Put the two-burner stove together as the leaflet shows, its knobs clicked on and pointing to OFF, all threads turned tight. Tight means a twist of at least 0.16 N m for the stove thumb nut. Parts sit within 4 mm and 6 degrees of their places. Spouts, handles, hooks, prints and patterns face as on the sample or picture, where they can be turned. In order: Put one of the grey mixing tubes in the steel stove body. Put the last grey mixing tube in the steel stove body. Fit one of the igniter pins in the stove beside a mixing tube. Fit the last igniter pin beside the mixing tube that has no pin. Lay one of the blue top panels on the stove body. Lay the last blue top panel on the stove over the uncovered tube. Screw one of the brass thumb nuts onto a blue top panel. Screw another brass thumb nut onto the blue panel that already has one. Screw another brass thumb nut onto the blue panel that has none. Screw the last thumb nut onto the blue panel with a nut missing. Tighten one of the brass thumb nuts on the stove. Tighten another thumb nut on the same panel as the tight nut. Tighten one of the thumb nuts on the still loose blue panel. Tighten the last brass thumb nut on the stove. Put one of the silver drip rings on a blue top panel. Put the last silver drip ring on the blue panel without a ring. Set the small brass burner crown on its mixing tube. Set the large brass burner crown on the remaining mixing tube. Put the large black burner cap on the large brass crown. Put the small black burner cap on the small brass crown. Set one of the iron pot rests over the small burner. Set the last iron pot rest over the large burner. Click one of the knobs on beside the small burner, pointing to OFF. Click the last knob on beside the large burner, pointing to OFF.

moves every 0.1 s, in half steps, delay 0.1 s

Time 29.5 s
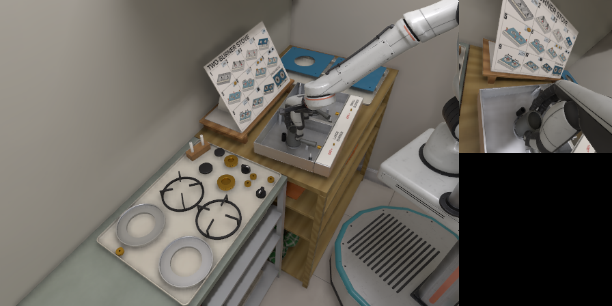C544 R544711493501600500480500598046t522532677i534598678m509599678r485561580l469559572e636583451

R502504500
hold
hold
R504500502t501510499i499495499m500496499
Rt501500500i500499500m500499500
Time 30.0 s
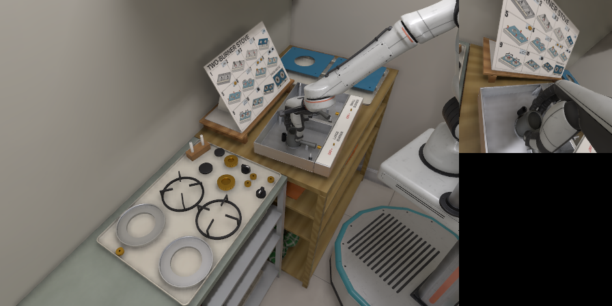C544 R544713493501600500480500598046t522532677i534598678m509598678r485561580l469559572e635583452

Rt500499500i500501500m500501500
R502500500t500499500i500502500m500502500
Rt500499500i500502500m500503500
Rt500498500i500503500m500503500
Rt500493500i500509500m500508500r500499502l501498504
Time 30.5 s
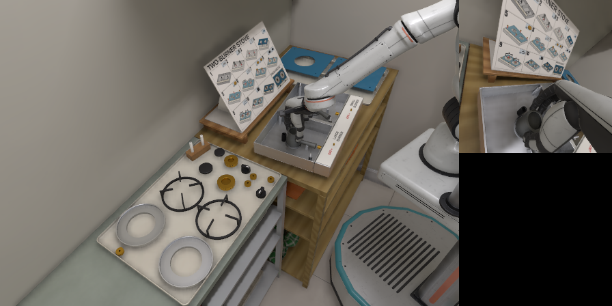C544 R544713493501600500480500598051t522529677i534601678m509601678r485561580l469559572e635583452

Rt500494500i499507500r500497509l500498504
R502498500t500497500r500499507l501497508
Rr500499503l500499505
Rt500501500r500500503l500500504
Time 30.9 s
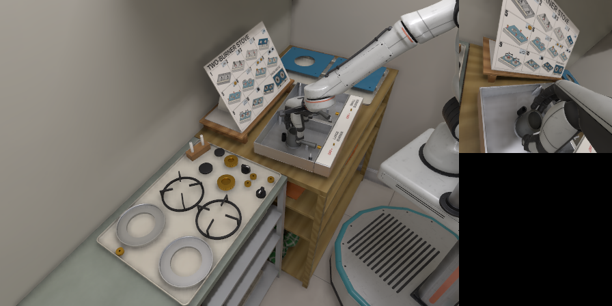C544 R544713493501600500480500598064t522523677i534608679m509609678r486559587l469556579e635583452

Rl501500502
R502490500r500500503l501500502
R502478500r500500503l501500502
R502470500r500500503l501500502
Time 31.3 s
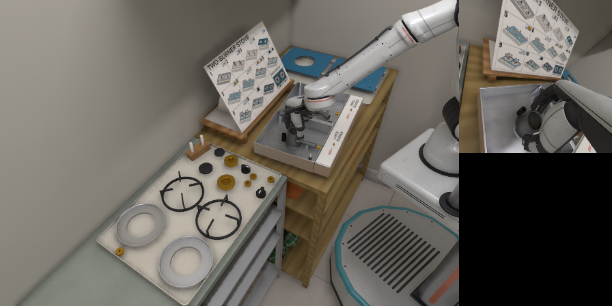C544 R544712493501600500480500598063t522524677i534608679m509609678r486558590l469556582e635583452

R502470500
R502476500r500499502l501499501
hold
hold
